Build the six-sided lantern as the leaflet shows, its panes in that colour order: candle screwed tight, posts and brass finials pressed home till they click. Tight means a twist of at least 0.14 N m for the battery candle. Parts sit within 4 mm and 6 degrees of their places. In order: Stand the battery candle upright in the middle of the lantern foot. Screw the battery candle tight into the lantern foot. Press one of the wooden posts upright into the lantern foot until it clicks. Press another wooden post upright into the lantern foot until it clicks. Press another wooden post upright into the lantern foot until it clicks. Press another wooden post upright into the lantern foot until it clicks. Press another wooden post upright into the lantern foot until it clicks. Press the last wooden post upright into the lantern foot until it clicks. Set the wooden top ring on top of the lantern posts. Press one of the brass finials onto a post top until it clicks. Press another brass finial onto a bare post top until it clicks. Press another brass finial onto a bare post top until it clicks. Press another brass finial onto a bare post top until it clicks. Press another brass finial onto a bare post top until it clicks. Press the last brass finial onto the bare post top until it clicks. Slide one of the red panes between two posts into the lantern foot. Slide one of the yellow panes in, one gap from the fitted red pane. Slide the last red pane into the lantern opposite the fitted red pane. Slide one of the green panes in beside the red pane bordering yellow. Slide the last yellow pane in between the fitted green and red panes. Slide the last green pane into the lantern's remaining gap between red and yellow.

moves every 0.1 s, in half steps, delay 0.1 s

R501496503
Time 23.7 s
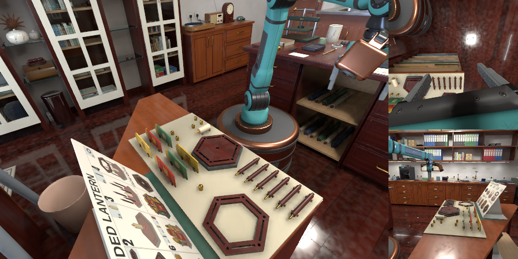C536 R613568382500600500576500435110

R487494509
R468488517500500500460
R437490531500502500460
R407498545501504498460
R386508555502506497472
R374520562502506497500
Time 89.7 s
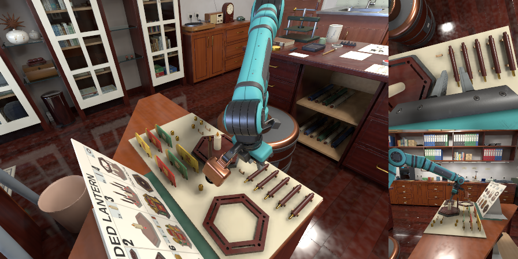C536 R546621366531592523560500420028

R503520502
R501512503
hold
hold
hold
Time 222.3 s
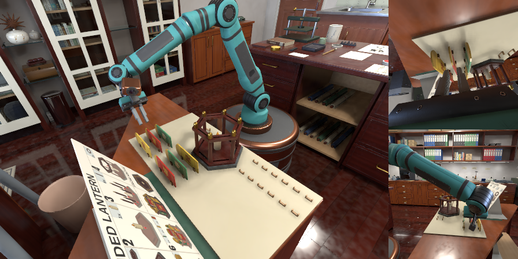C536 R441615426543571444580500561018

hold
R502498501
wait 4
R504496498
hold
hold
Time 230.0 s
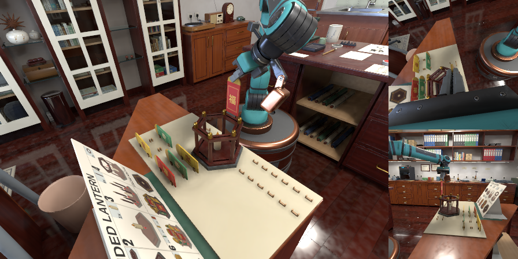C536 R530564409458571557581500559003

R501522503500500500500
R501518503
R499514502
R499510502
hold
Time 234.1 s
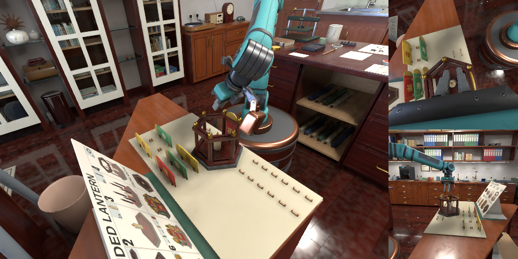C536 R515588408469584544581499559018

R386512514457498470500
R388514515457500470500
R388514515457500470500
R388516515457500470500
R388518515457500470500
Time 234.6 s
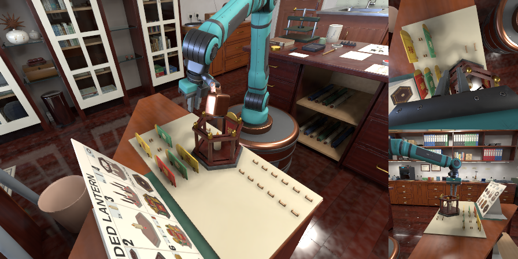C536 R493591410488598518580499560018

R390518515459500471500
R390520515459500471500
R390520515459498471500
R390522515457500470500
R392522516457500470500
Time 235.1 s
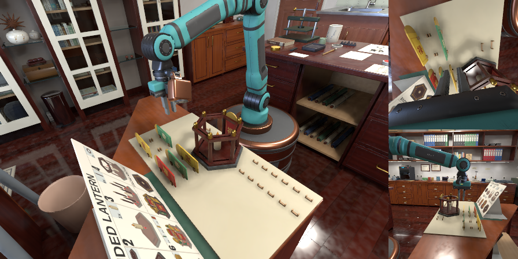C536 R471596413509599490580499560018

R392524516457500470500
R392526516459500471500
R393530514460500470500
R396532514460500470500
R398538515460500470500
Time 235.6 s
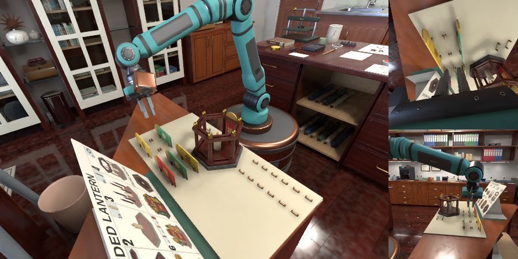C536 R450601416528589463580499560018

R402544515461500472500
R418554513467500477500
R436560511476500482500
R462556507
R482544502
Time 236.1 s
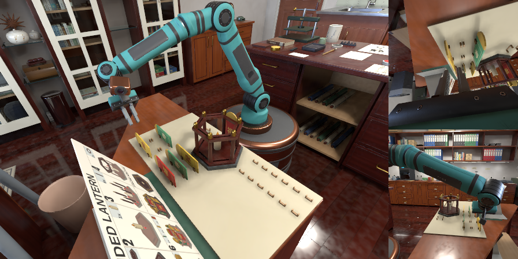C536 R433611418542572445579500561018

R494526501
R502514501
hold
hold
hold
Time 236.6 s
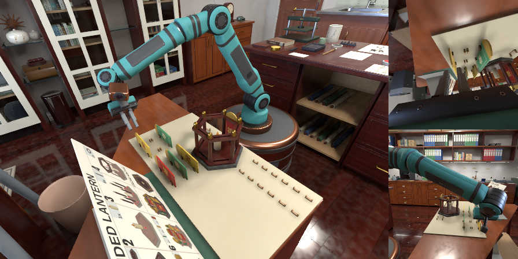C536 R431616419543571444580500561018

hold
hold
hold
R504496498
R505496496
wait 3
R503518499
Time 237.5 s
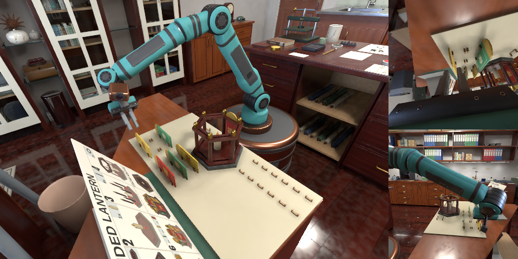C536 R432616418543571444580500561018

R503538499
R503554499
R503556499
R502544501
R503534502
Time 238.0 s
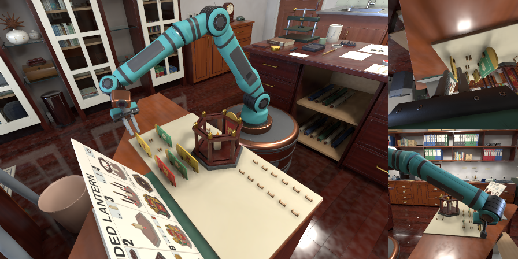C536 R432624418543571444580500561018

R502524501
R502518501
hold
hold
hold
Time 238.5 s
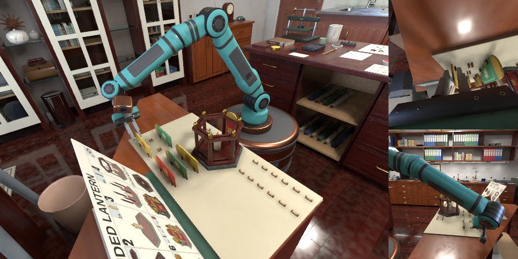C536 R432629418543571444580500561018

R503498499500500500482
hold
hold
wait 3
R503476499
R503454499
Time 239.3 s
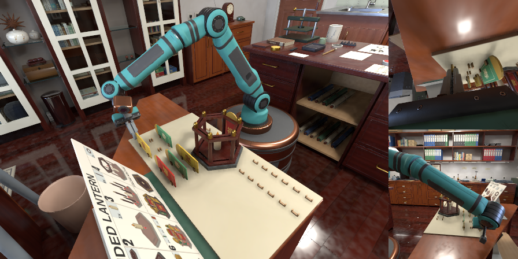C536 R432629418543571444580499561003

R504422500504496505500
R506402502509492508500
R513388501516484515500
R519382500524478522500
R528382497528474527500
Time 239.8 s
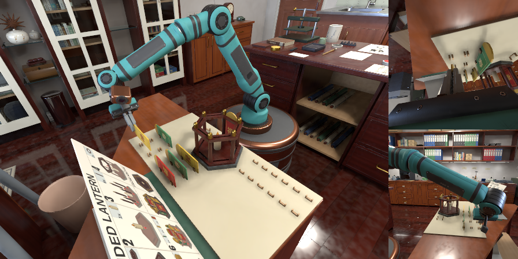C536 R432616418543574448577500563003

R535384494529474528500
R541388491528474530500
R549392487528472530500
R556396484527472532500
R563400479526472533500
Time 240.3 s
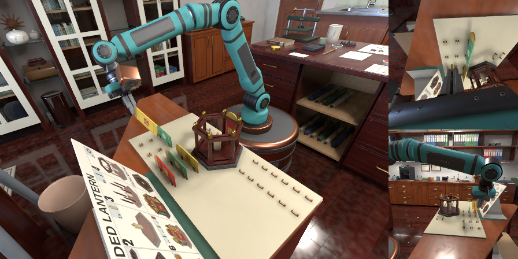C536 R438594417534589471565500576003

R568406475525472535500
R575410472522472536500
R579418470521472537500
R583424468519472536500
R587430465518472538500
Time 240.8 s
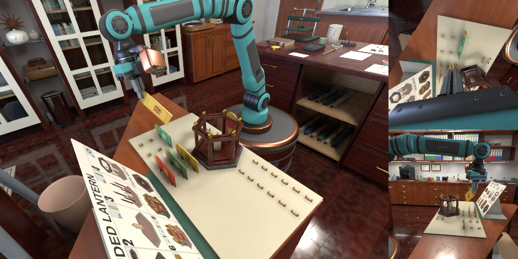C536 R450578413518598490551500586003

R589434462517474540500
R593440460516474539500
R595442459513472539500
R596448458513472539500
R599454457510472540500
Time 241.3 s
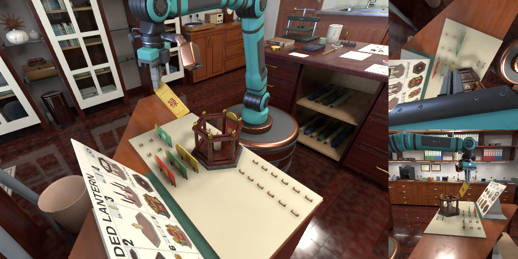C536 R467566405492600503534500594003

R600458455509472541500
R601464454506472542500
R602468452504472541500
R604472450504472541500
R604476450502472542500
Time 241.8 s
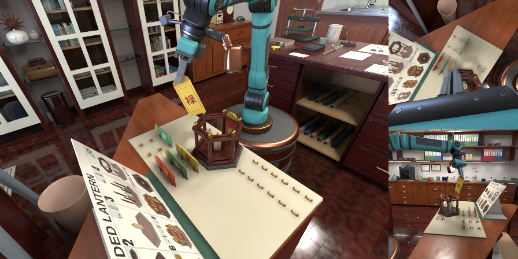C536 R488557395461592506514500599003

R605484449502472542500
R606492450499472542500
R606502450498474539500
R593518455498478529500
R577534466497486519500
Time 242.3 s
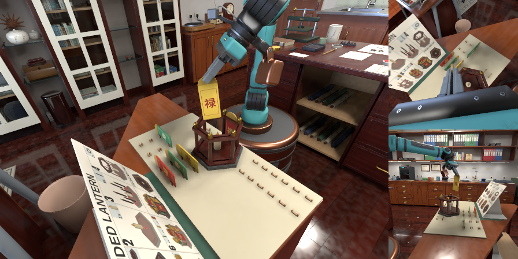C536 R508555385436577497496500600003

R546540480
R524538492
R508524498
hold
R501504503500498500500
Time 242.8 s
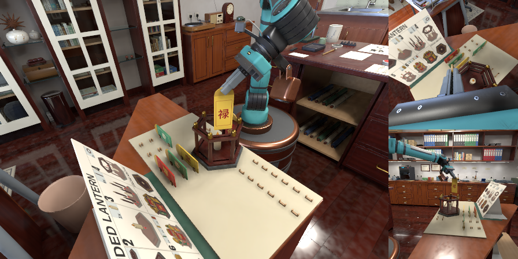C536 R518561380430571493489500599003

hold
hold
R500496504500500500500
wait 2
R500500504
R500504504
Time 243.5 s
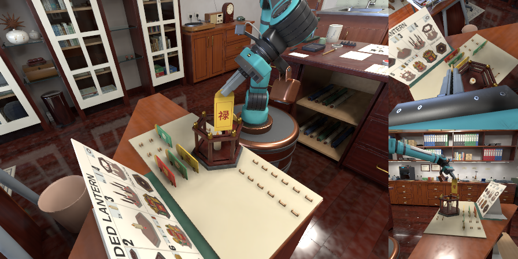C536 R518562380430571492489500599003

R500514504
R501524503
R499528502
R499528502
R499522502
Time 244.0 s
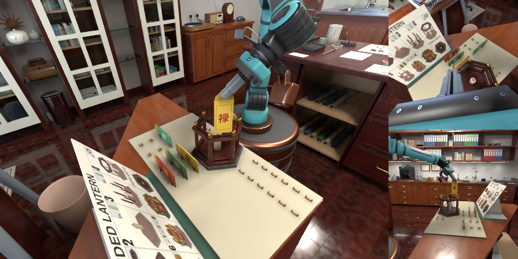C536 R518565380430571492489500599003

R500516504
R501512503
R501510503
R501506503
R501502503500500500500
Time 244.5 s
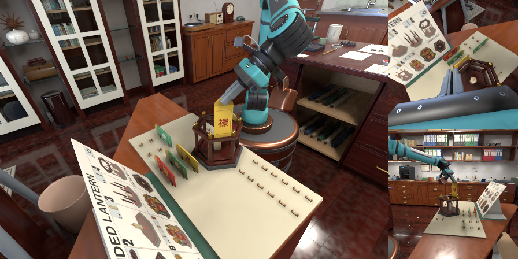C536 R518569380430571492489500599003

hold
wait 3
R500498504
R497498505
hold
hold
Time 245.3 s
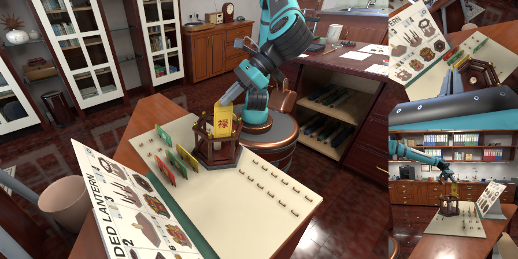C536 R518570380430571492489500599003

hold
hold
R501518503
R501538503
R501560503
R501568503
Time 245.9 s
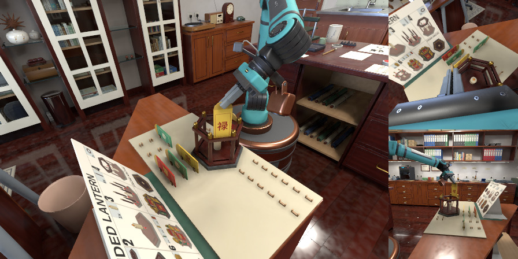C536 R517573381430571492489500599003

R500572504
R500572504
R500572504
R501568503
R501558503
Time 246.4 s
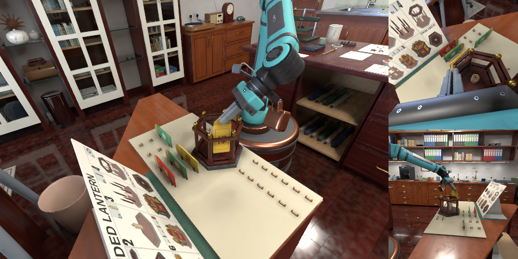C536 R517588381430571492489500599003

R501544503
R501532503
R501524503
R501520503
R501516503
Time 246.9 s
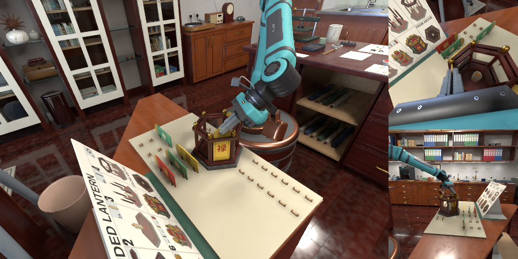C536 R518596381430571492489500599003

R501510503
hold
hold
hold
R499498502500500500515
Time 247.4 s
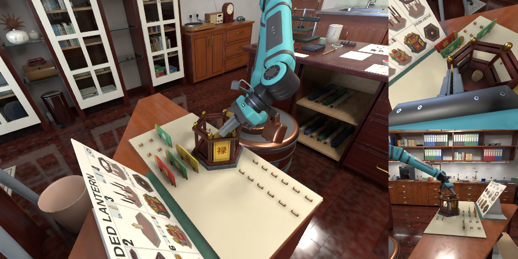C536 R518599381430571492489500599003

hold
hold
hold
R501494503
R509478504
R516460505
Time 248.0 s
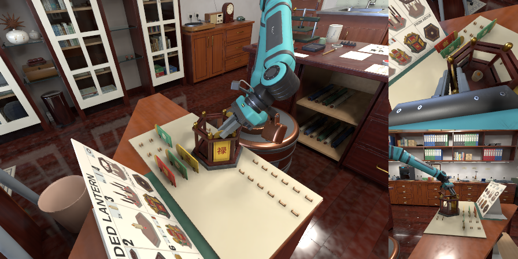C536 R518599381430571492489500599018

R510444507499502497500
R496442509500504493500
R472458510502512482500
R452476512502518471500
R440492511502524461500
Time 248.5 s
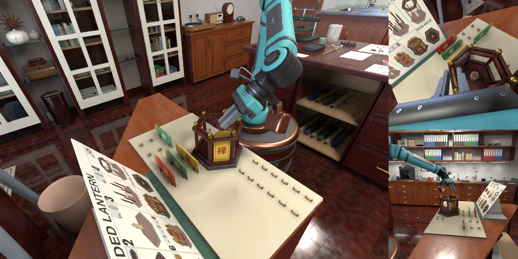C536 R517590382433574495492500600018

R439500510499526457500
R440502511498528456500
R441504510498528456500
R441506510497528457500
R441506510495528456500
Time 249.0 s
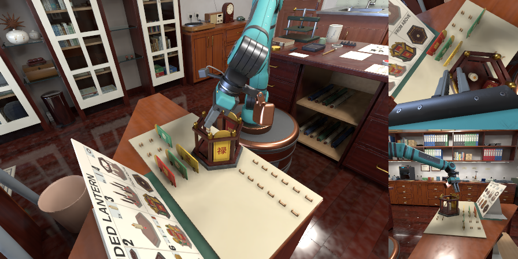C536 R505590383457590504510500600018

R442508508492528457500
R441508507489528457500
R442510505489528457500
R442510505487526458500
R443512504487526458500
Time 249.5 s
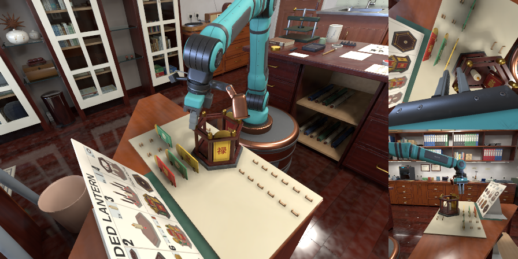C536 R494592384486599504529500596018

R443512504484528459500
R443512504483528460500
R442514501480528461500
R442514501480526461500
R442516501477526461500
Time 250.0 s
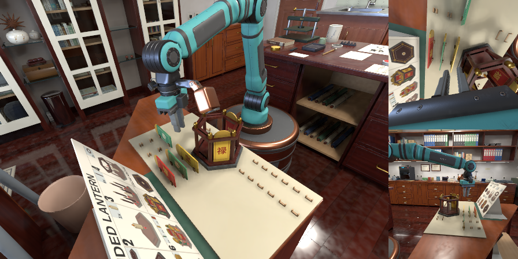C536 R483595385514599493546500589018

R442516498476528463500
R443518499474528462500
R444520497473528464500
R444524497472528465500
R446528496471528467500
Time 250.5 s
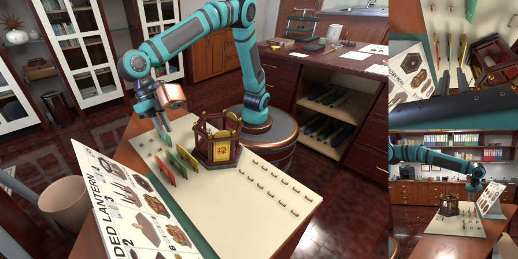C536 R473599384534591475560500580018

R447530497470528469500
R453534496468528468500
R456538495469526470500
R464548496471524474500
R473556497477518480500
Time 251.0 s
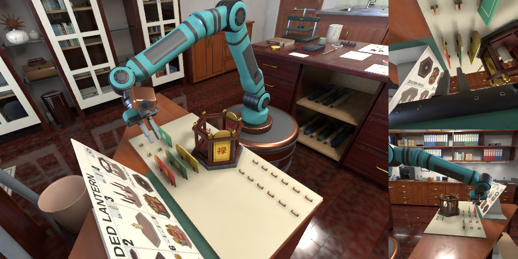C536 R462606383546572449575500566018

R484554499484512487500
R494544498
R500526500
R502514501
hold
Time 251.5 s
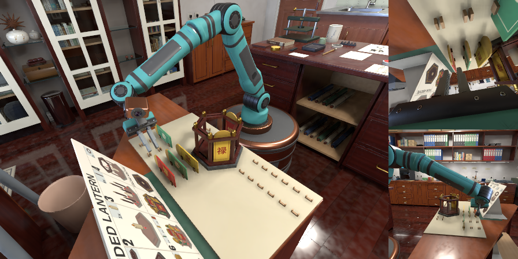C536 R459615383547564439579499561018

hold
hold
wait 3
R504496498
hold
hold
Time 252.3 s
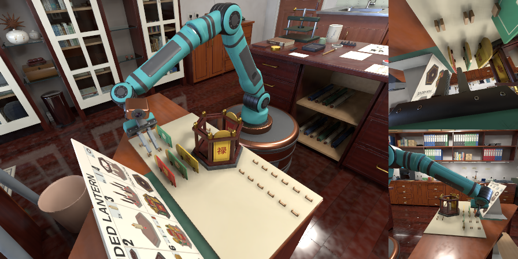C536 R459616383547564439579499561018

R503498499
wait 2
R502518501
R502538501
R502554501
R502558501
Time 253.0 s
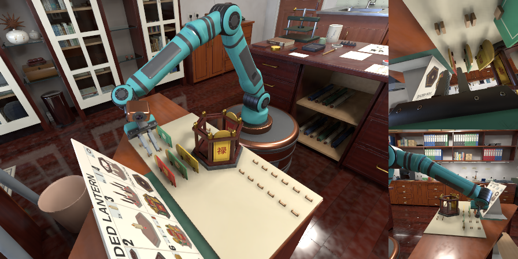C536 R459618383547564439579500561018

R502546501
R502532501
R502522501
R503516499
R503510499
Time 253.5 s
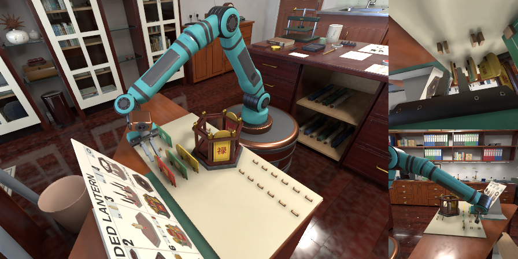C536 R459628383547564439579500561018

hold
R502500501
R502498501499500502482
hold
hold
